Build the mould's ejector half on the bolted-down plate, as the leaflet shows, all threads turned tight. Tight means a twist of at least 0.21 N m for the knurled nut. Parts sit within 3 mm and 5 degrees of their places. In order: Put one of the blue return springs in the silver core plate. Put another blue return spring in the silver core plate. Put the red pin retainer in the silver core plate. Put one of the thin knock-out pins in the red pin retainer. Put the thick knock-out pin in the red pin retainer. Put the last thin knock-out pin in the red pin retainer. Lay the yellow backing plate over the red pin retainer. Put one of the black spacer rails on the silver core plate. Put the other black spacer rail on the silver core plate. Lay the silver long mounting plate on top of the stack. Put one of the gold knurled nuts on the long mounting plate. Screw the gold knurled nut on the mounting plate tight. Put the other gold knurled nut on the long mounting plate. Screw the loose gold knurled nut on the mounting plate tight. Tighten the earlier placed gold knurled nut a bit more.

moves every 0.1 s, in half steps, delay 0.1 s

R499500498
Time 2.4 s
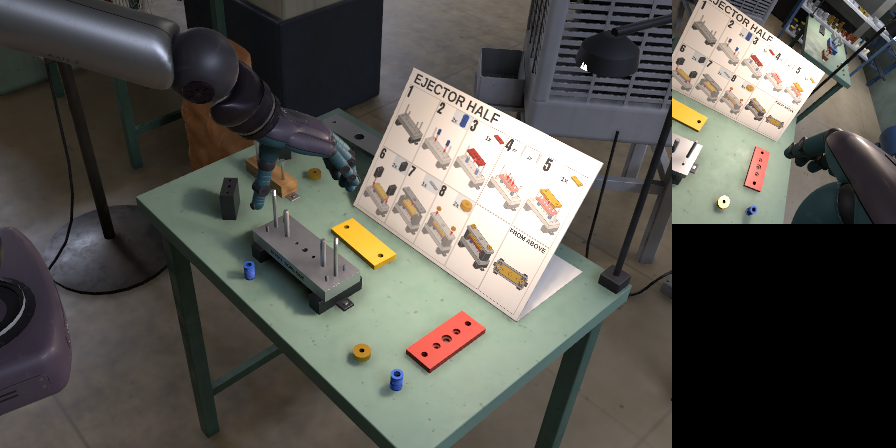C540 R489640439500600500588500548096t515488623i521606624m504606625r487607622l472604602e387554408

hold
Ri501500500r500489501l500498501
Ri502500500m501500500r500458494l502476507
Ri502500500m502500500r502437467l506446496
Rm502500500r503451448l507440468
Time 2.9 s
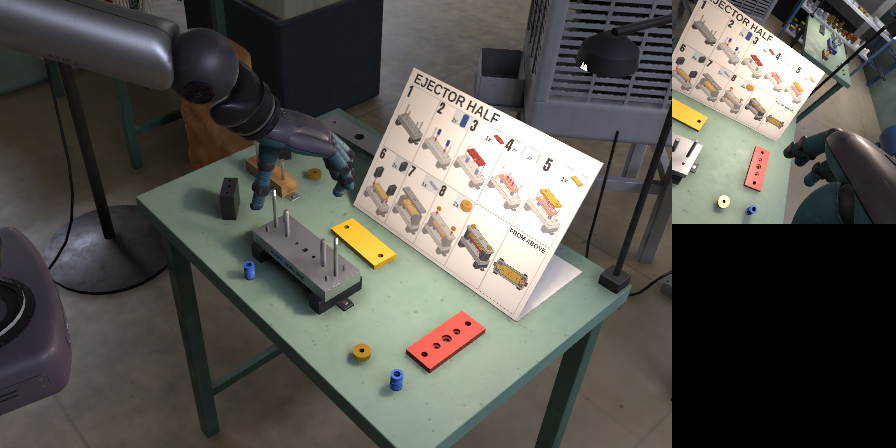C540 R489640439500600500588500548096t515488623i523605624m505606625r487575619l473588608e387554408

Rl505463455
Rl501490466
hold
Rr500500498l500502495
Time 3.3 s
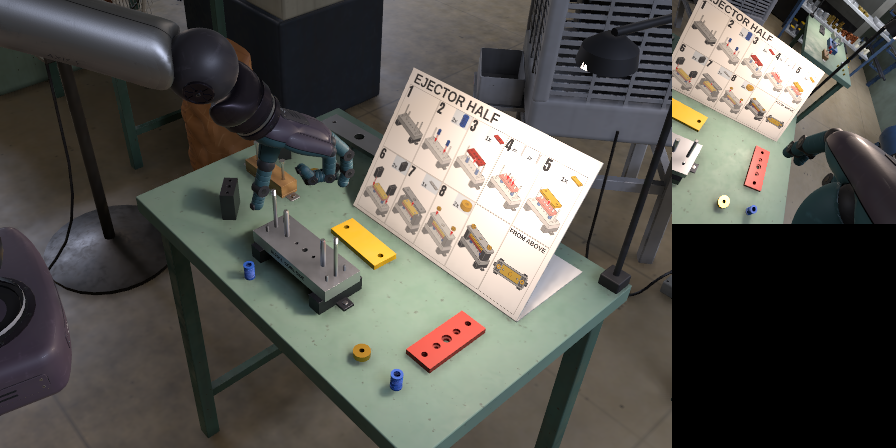C540 R489640439500600500588500548096t515488623i523606624m506606625r490539571l478538564e387554408

R500502500r500501496l501501497
R500508500r500501496e500510500
R498520500r500500498l500500499e500522500
R499532498r500500499e498536500
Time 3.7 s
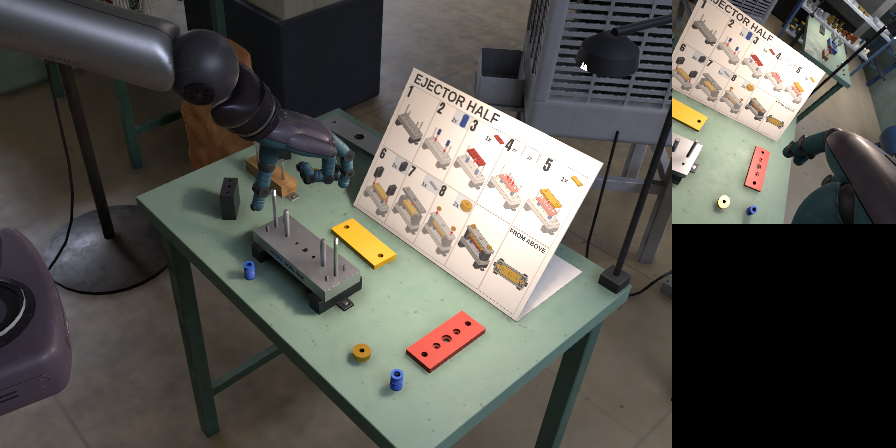C540 R489641439500600500588500548096t515488623i523606624m506606625r490540567l479539560e387554408

R499544498e500546500
R499556498e502552500
R500564498e504554501
R500564498e504556501
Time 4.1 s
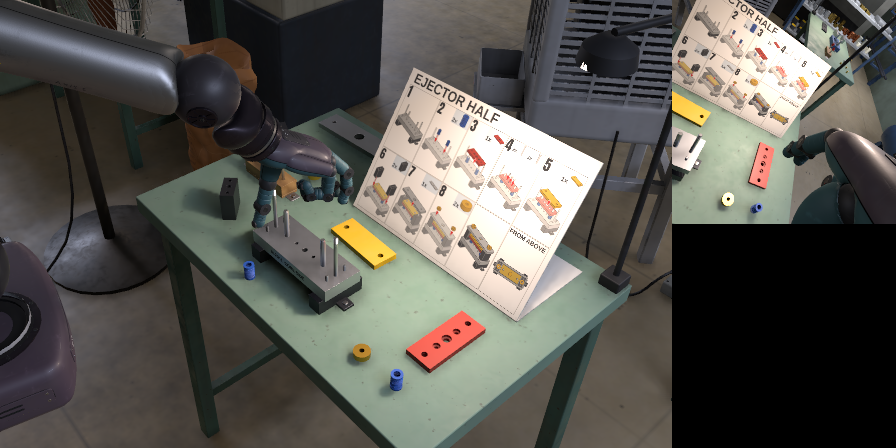C540 R489649439500600500588500548096t515488623i523606624m506606625r490540566l479539560e387561408

R499562498e504556501
R499556498e500554500
R498554500e500554500
R498554500e500554500
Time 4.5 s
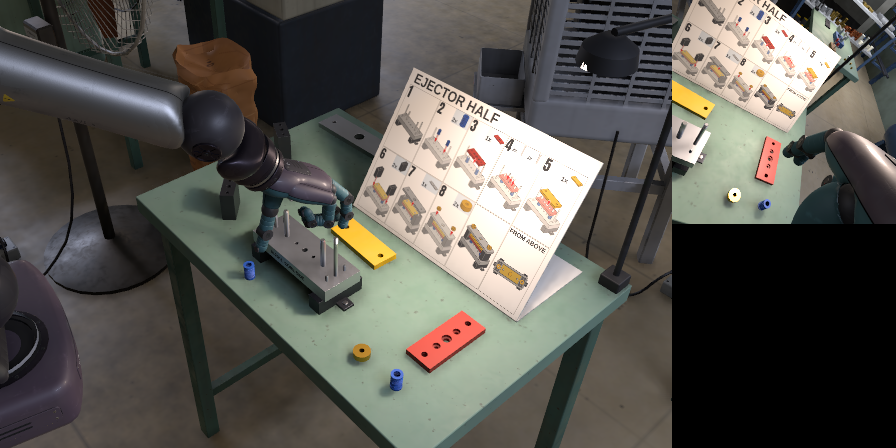C540 R489659439500600500588500548096t515488623i523606624m506606625r490540566l479539560e388570408

R498552500e500554500
R499550498e498554500
R499550498e498554500
R500550498e498554500
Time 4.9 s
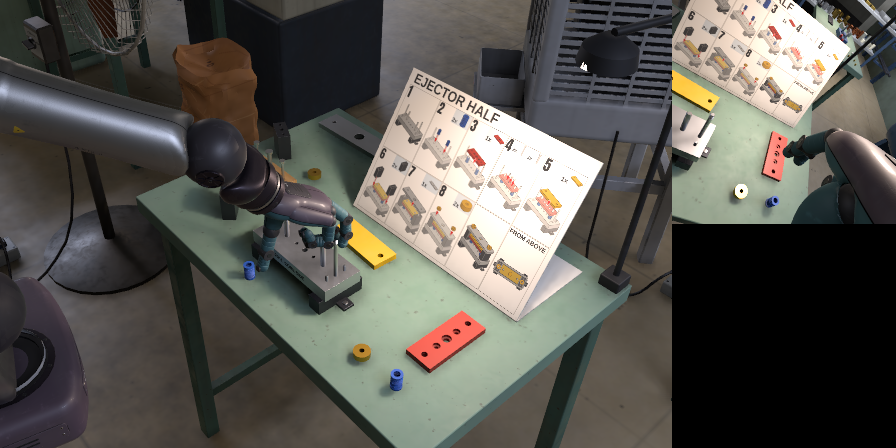C540 R489668439500600500588500548096t515488623i523606624m506606625r490540566l479539560e388579408

R500552498e500554500
R500554498e500554500
R498556500e500554500
R498554500e500554500
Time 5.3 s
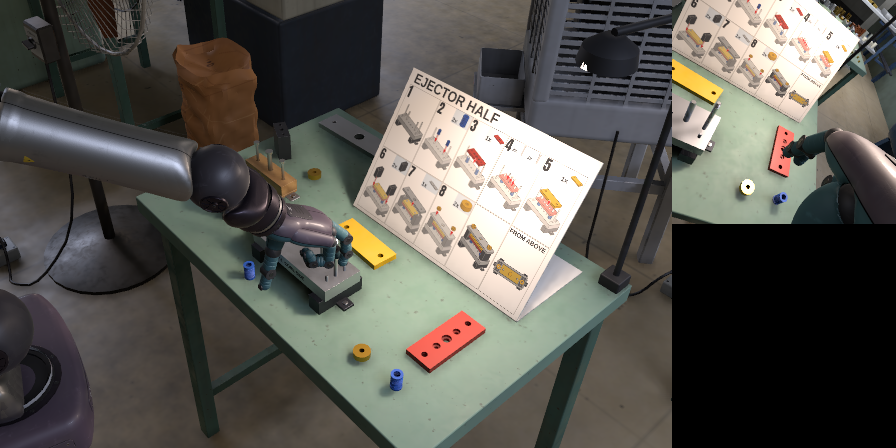C540 R489677438500600500588500548096t515488623i523606624m506606625r490540566l479539560e388588408

R498552500e498554500
R499552498e498554500
R499552498e500554500
R500552498e500554500
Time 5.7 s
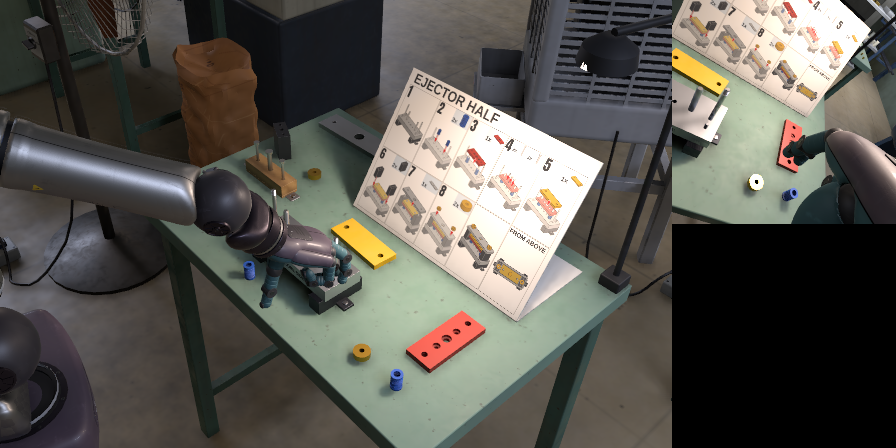C540 R489686439500600500588500548096t515488623i523606624m506606625r490540566l479539560e388597408

R500552498e500554500
R500550500e498554500
R498542500e494554499
R498528500e494542499
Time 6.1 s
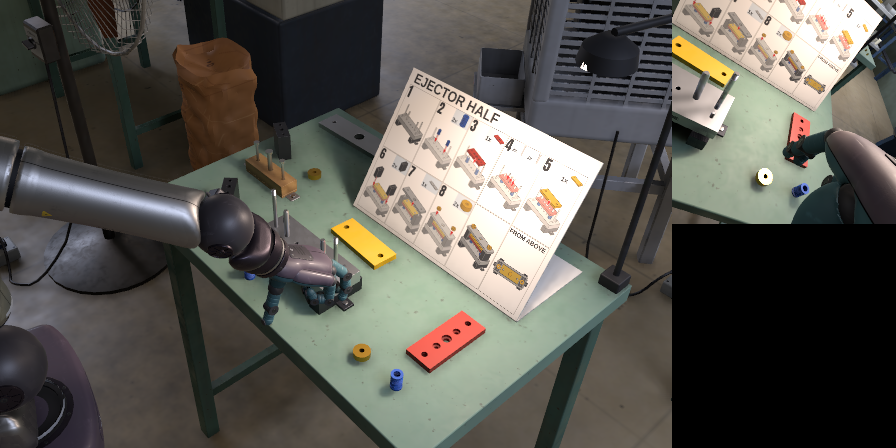C540 R489694439500600500588500548096t515488623i523606624m506606625r490540566l479539560e388606408

R499514498
R500506498
hold
hold
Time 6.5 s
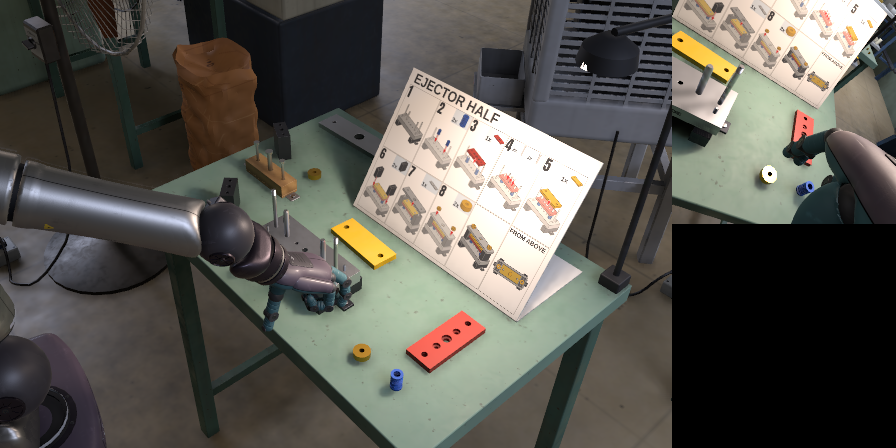C540 R489697439500600500588500548096t515488623i523606624m506606625r490540566l479539560e387611408

hold
hold
R516498494t500504501i500494501m500495500
R536500488t500512501i500485501m500488500
R567516479500500498500t500512501i500486501m500488500
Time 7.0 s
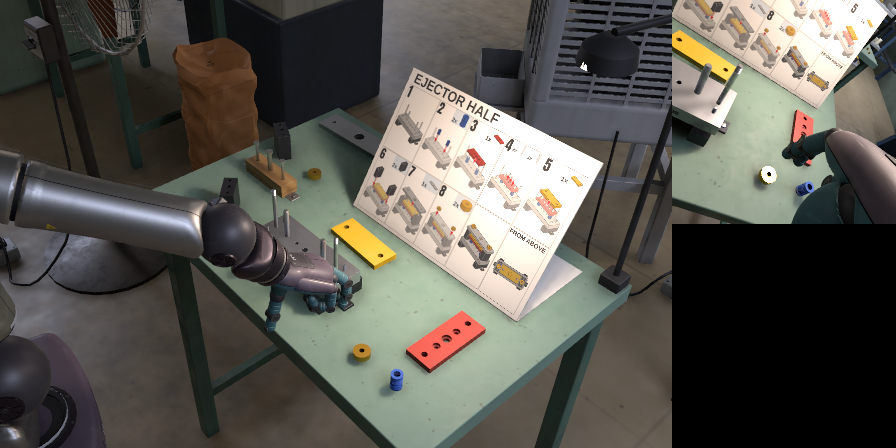C540 R491697438500600500588500548096t515490624i523601625m506603625r490540566l479539560e388611408

R590538474503500497500t500513500i501489500m500488500
R606554468t500512500i501489500m500488500
R613562465t500513500i500489500m500488500
R613564465501500496500t500513500i500489500m500488500
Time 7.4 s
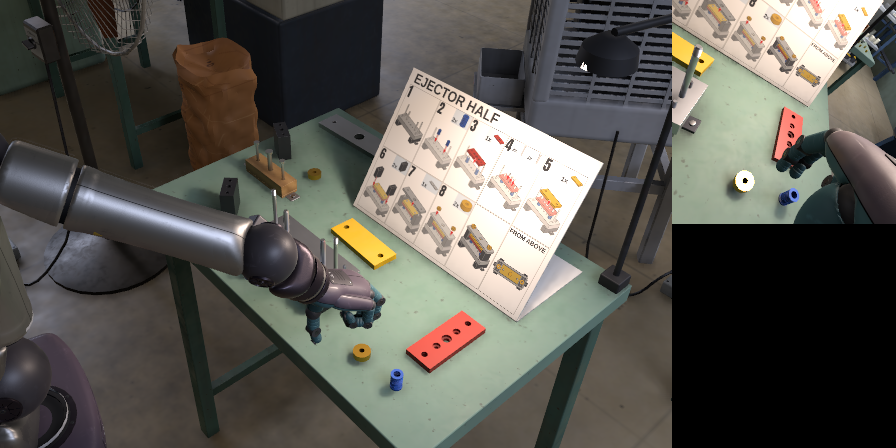C540 R505703435501600501587499548062t515508624i524584626m506586625r490540566l479539560e401612412

R608564468t500511500i500495500m500489500
R586560475t500503500i500495500m500495500e598536503
R558552483503500497500t500502500m500496500e572530501
R529534490t500502500
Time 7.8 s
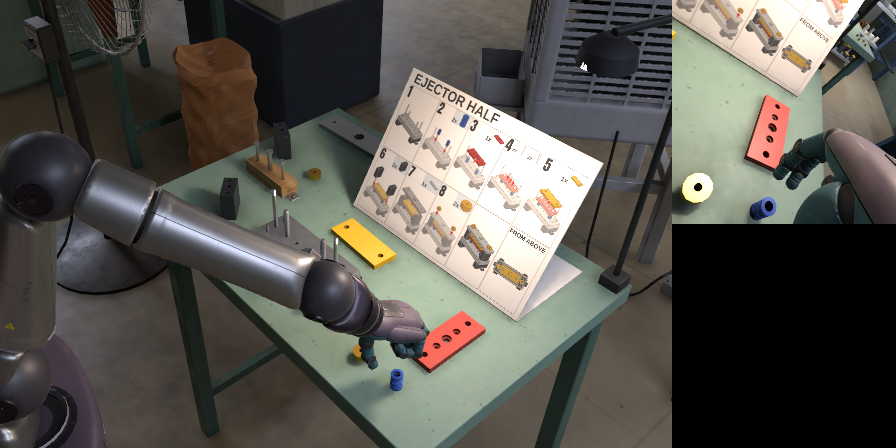C540 R523713430502600501587498549042t515518624i524575626m506575625r490540566l479539560e421617413

R510518494t501512498i499494499m500493498r500500498l500500498
Rt500504499i500498499m500498499r500500499l500500499
Rt500498500i500501500m500502500r500500501l501500500
Rr500500501
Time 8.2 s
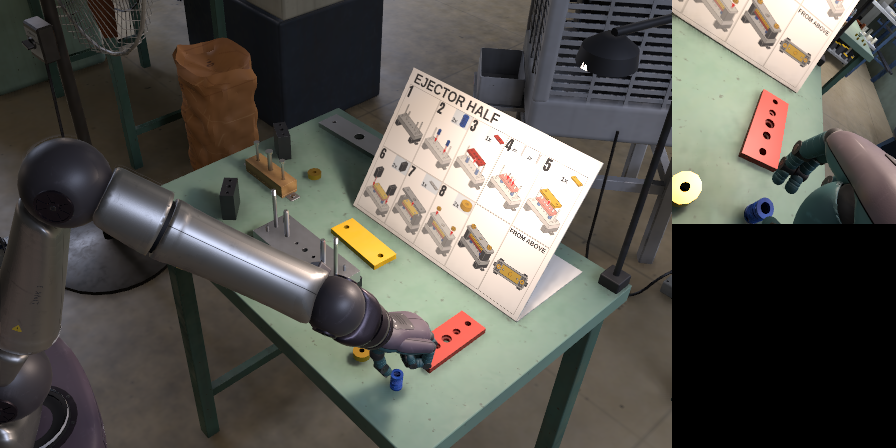C540 R525717429503600502587496549031t516525623i523571625m506570624r490540565l478539559e426620413

Rl500500501
hold
hold
R498498500
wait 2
R498514500t500505500i500495500m500496500
R498530500498500500500
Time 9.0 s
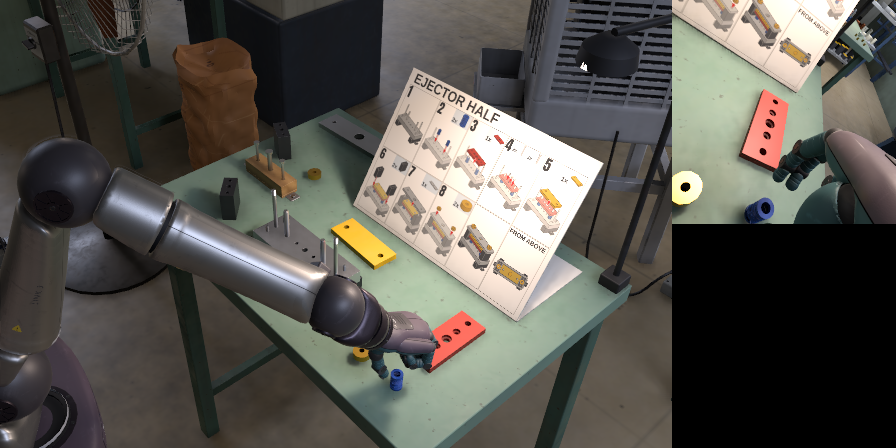C540 R525717429503600502587496549038t515521624i524573625m506573625r490540566l478539560e426620413

R498538500i500495500m500496500
R498534500t500504500i500495500m500496500
R498520500i500495500m500496500
Rt500503500i500495500m500496500
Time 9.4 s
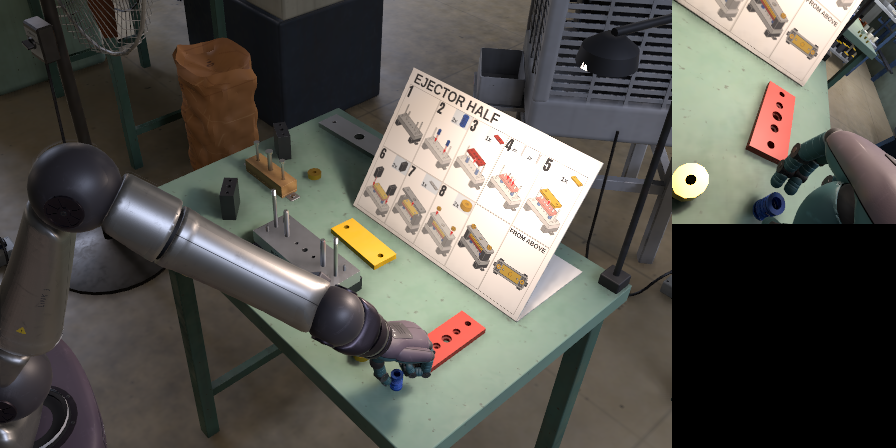C540 R525722429503600501587497549025t515526624i524566626m506568625r490540566l478539560e429621413

Rt500503500i500494500m500496500
Rt499504500i500494500m500496500
Ri500494500m500496500
Rt500499500i500499499m500496500
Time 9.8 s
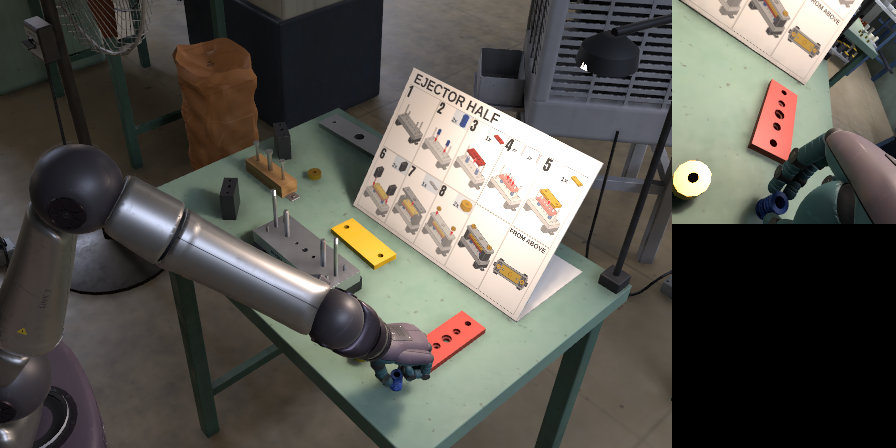C540 R525723429503600501587497549017t515529624i524559626m506563625r490540566l478539560e429621412

Ri500500499m500496500
Rm500496500
Rm500496500
R498496500m500496500
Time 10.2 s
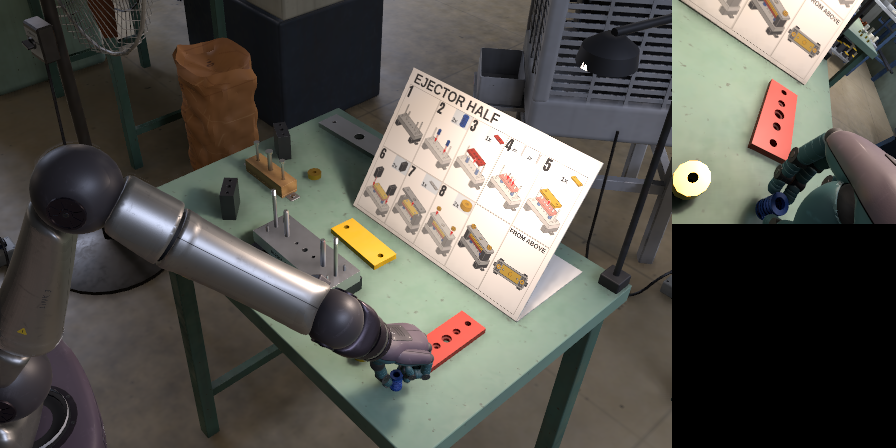C540 R525723429503600501587497549016t515528624i524559625m506558625r490540566l478539560e429621412

R498478500m500495500
R498456500m500495500
R496430499t500503500m500500499
R495416503502498500500t500508498i499497499m500499498r500500499l500500499
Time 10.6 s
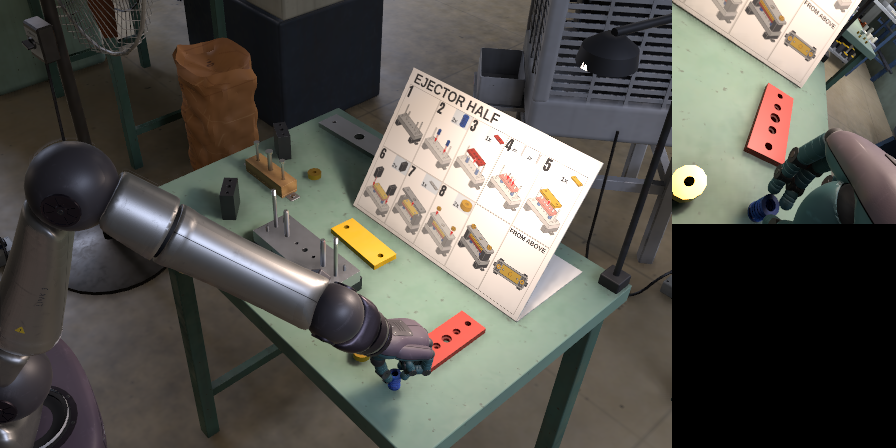C540 R525719429503600501587497549013t515528624i524559625m506552625r490540566l478539560e428620413

R492406506502496500500t501513497i499494499m500497498r500500497l501500497
R491402512500494500500t500504500i500497500m500497501r499500500l501500500
R487402520500490500500i501498501r500500501l500500501
R485400527500486500500t499499502i500498501
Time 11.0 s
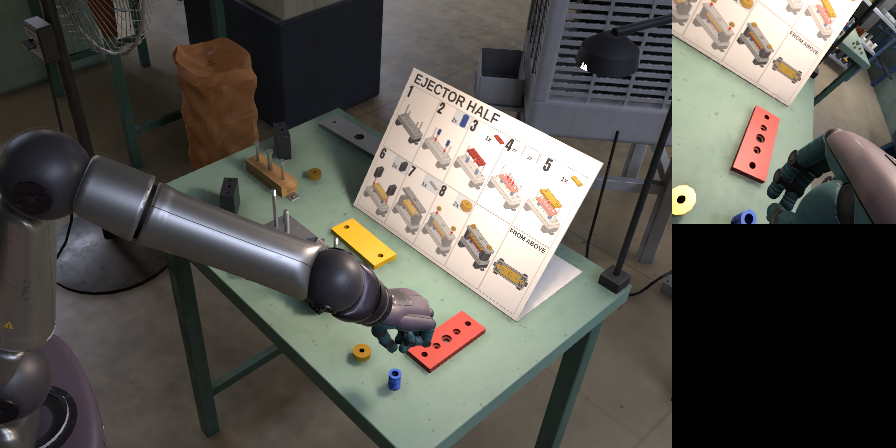C540 R524704431503600502586496551001t516537623i523555625m506550625r490540565l479539559e421617414

R479402538500480500500t500502501i500496500
R471408551500472500500t500504500i500496500
R463420569500464500500t500505500
R455434584500456500500t500505500
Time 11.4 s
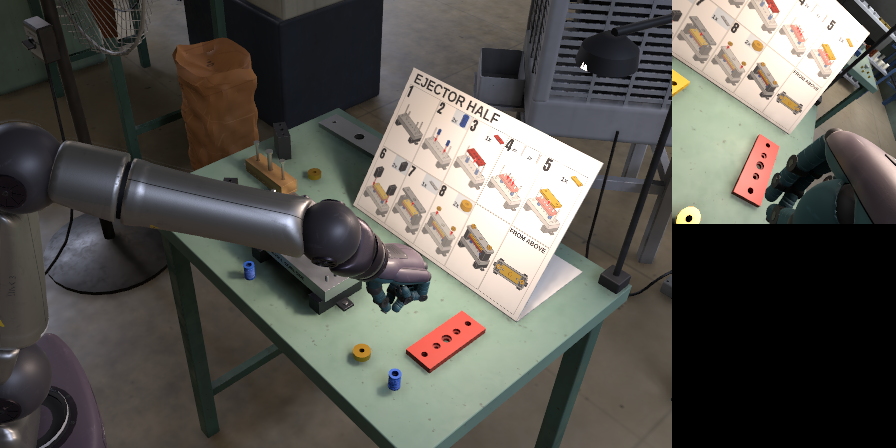C540 R520688438503600502579496561000t515538624i524552626m506550625r490540566l478539559e414615414

R448454599500450500500t500501500i500498500
R442474607500444500500t500507497i499496498m500497498r500500499l501500499
R438490615502440500500t501511495i498494497m500494497r500500497l501500497
R437502619502438500500t501511496i498495498
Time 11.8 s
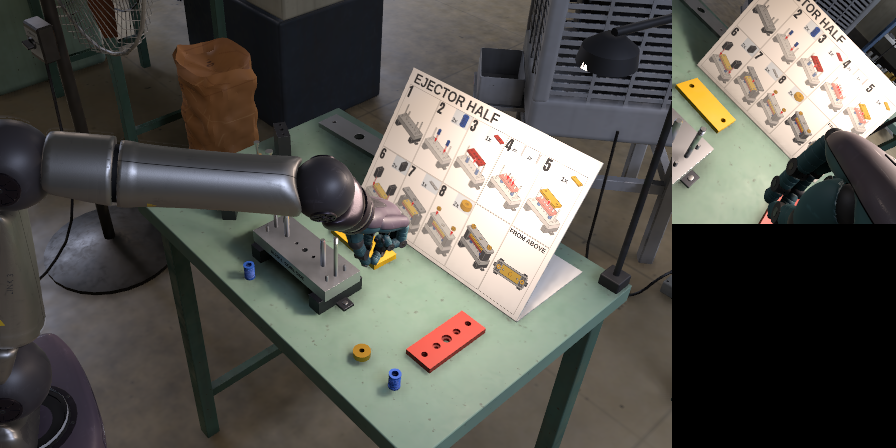C540 R512681454503600502559497581000t515541624i524550625m506550625r490540565l479539559e412614414

R437510619501438502500t500503500i499499500m500499500r500500497l501500497
R437514617500438500500r500500497l500500498
R442528607500444500500t500503499l500501498
R450544591500452500500t500503499i500498499r499501499
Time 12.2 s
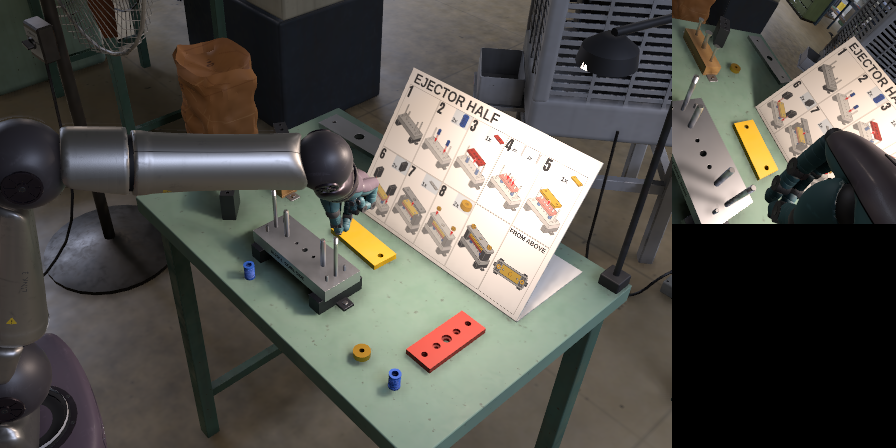C540 R501683474501600503527497596000t515541624i523551626m507550625r491540561l479539555e415615416

R465556562502468500500
R480556534502482500500l500500501
R491540512r500501500
hold
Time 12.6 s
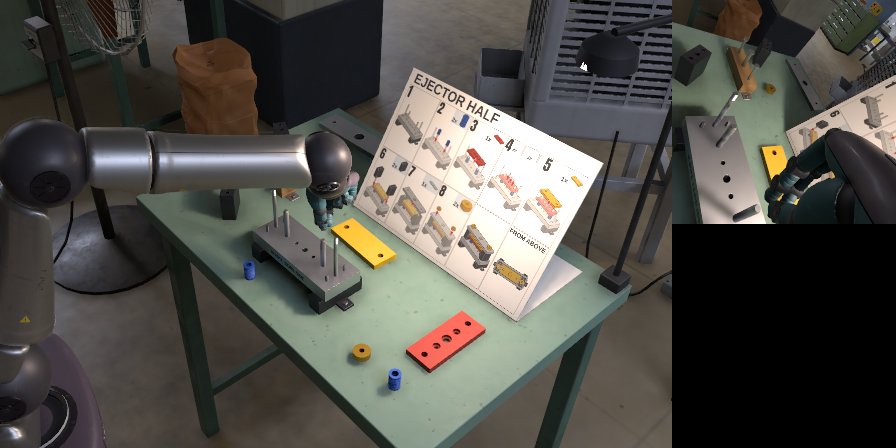C540 R496692484500600503509497600000t515541624i524550625m506550625r490541561l479540555e419617419

hold
R499502498
hold
hold
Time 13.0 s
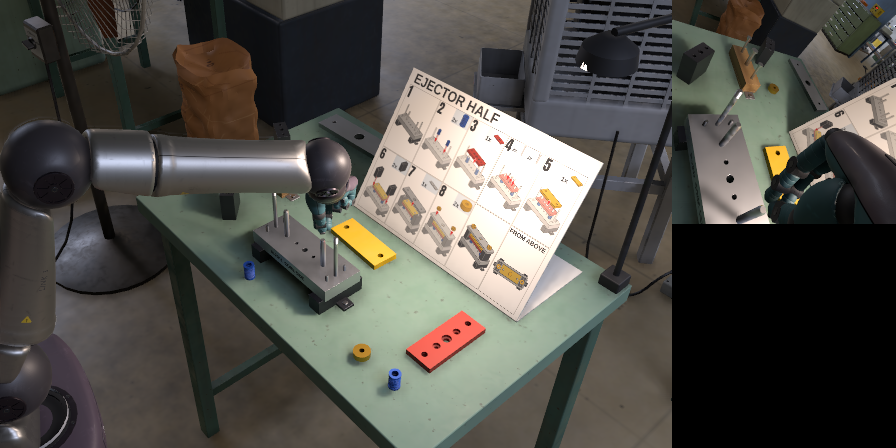C540 R495694484500600504508496600000t515541624i524550625m506550625r490541561l478540555e420617419

hold
R500494498
R500490498t500497500i500504501m500504500r500500501
R500490498t500487500i502514501m501516501r500499503l500500502
Rt500480500i501520500m501520500r500499505l500500503
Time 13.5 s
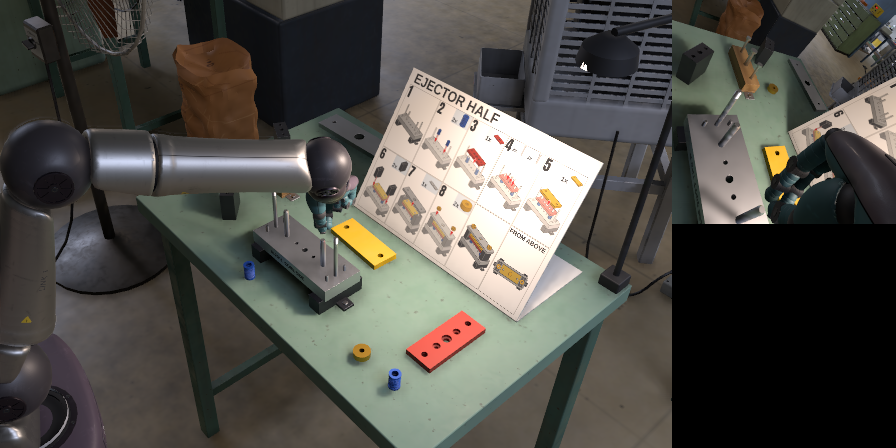C540 R496693484500600504509496600000t515540624i524553626m507552625r490541561l478540556e420617419

Rt500483500i500517500m500517500l500500502
Ri499511499l500500502
Rm499504500
hold
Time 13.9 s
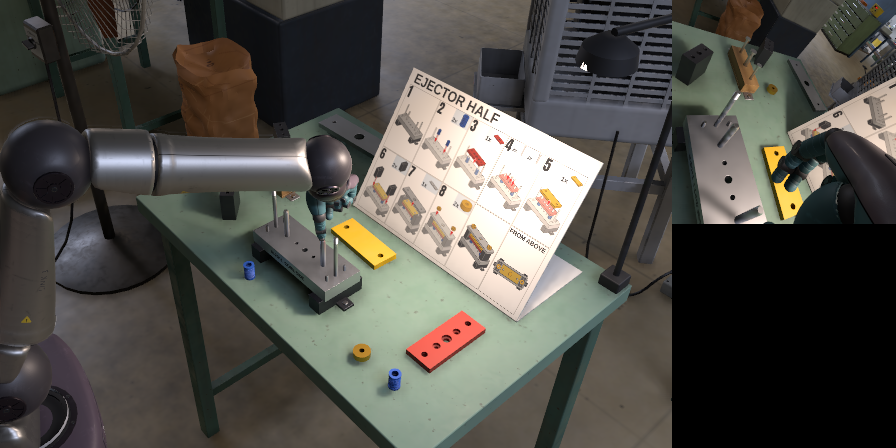C540 R496692484500600504509496600036t515521624i524572625m507572626r490540566l478540559e420617419

R499492498l501499500
R499470496l501499500
R503452488500502500500
R518452461500510500500l500500501
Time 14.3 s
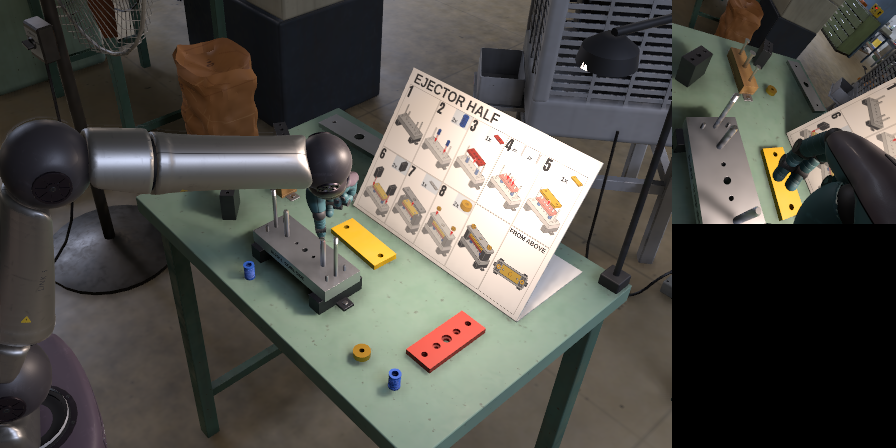C540 R496690484500600504508496600038t515520624i524574625m506573625r490540566l479539559e420617419

R533472430500520500500
R546504402500528500500
R551530391500532500500e503500488
R555548383500534500500
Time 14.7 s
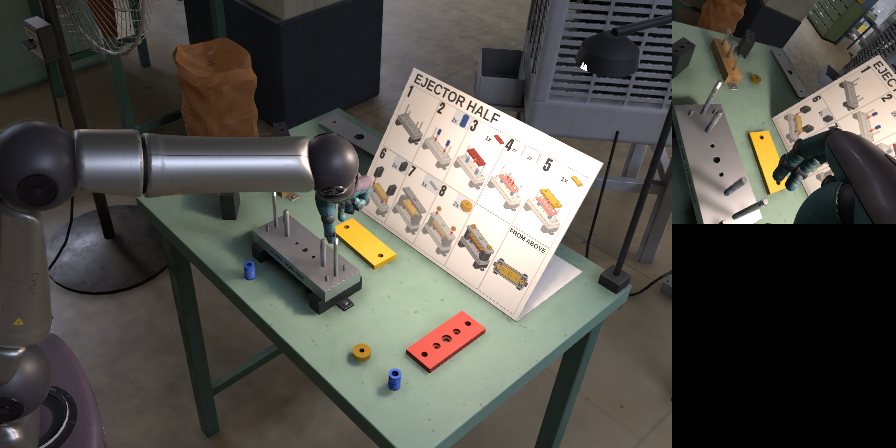C540 R501687473501600503520497598038t515520624i524574625m506573625r490540566l479539560e418616417

R556554384500534500500
R557556382500534500500
R555556382500534500500
R555554382500534500500
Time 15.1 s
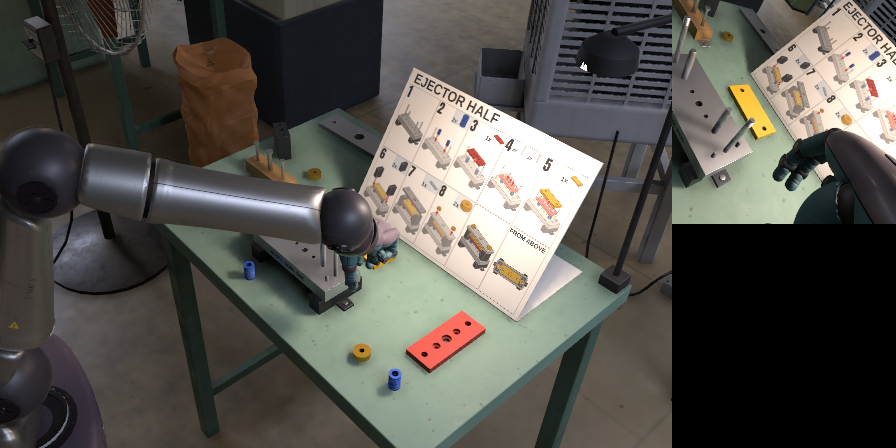C540 R511696454501600504538496592038t515520624i524574625m506573625r490540566l479539560e420617414

R554558385498534500500
R550568393498532500500
R545576408498528500500
R530576435500518498500
